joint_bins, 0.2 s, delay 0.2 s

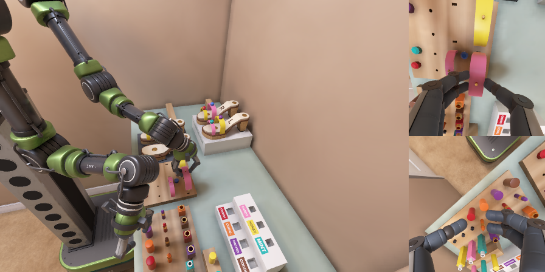R joints 37 -7 115 -41 -103 -103, 303 -474 948, 0 1 -100, 58 81 0, 28, tips 0 -24 129, 12 22 130, -12 22 131. L joints -54 33 56 -34 -67 -119, 495 -246 919, 0 0 -100, 100 0 0, 21, tips 0 19 144, 12 -19 146, -12 -19 146. Torso joints 735. Base. Camera 389 -747 1539, 25 72 -64, 96 -29 5

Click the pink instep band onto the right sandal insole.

128 128 128 128 128 128 58 128 128 128 128 128 128 128 128 128 133 112 171 133 107 109 11 128 128 128 128 128 128 128 128 128 128 128 128 128
